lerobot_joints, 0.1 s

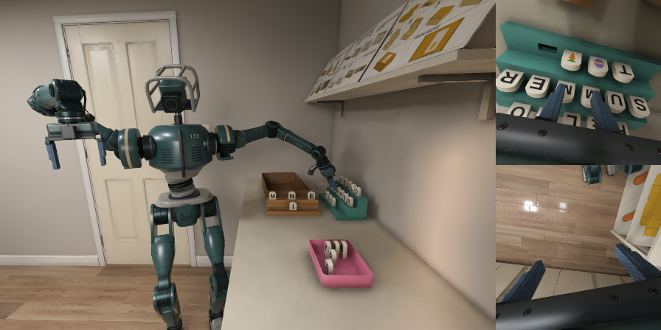R joints -14 130 33 108 -49 90 -146, 372 -303 1186, 0 0 -100, 0 100 0, 110. L joints 63 115 -92 83 -94 46 -135, 192 775 924, 14 39 -91, -94 34 0, 41. Torso joints 408. Base. Camera 1163 -30 1315, -93 30 -21, 32 95 -2
{"right_j1.pos": -13.8, "right_j2.pos": 130.0, "right_j3.pos": 32.7, "right_j4.pos": 107.6, "right_j5.pos": -49.0, "right_j6.pos": 90.2, "right_j7.pos": -145.8, "right_grip.pos": 100, "left_j1.pos": 63.2, "left_j2.pos": 114.9, "left_j3.pos": -92.1, "left_j4.pos": 83.1, "left_j5.pos": -93.8, "left_j6.pos": 46.4, "left_j7.pos": -134.5, "left_grip.pos": 37, "t1.pos": 407.7, "forward.pos": 0.0, "left.pos": 0.0, "turn_left.pos": 0.0}

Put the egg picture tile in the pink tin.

{"right_j1.pos": -13.8, "right_j2.pos": 130.0, "right_j3.pos": 32.8, "right_j4.pos": 107.5, "right_j5.pos": -48.9, "right_j6.pos": 90.2, "right_j7.pos": -145.8, "right_grip.pos": 100, "left_j1.pos": 64.1, "left_j2.pos": 115.5, "left_j3.pos": -96.4, "left_j4.pos": 81.1, "left_j5.pos": -87.0, "left_j6.pos": 45.8, "left_j7.pos": -141.0, "left_grip.pos": 37, "t1.pos": 407.6, "forward.pos": 0.0, "left.pos": 0.0, "turn_left.pos": 0.0}
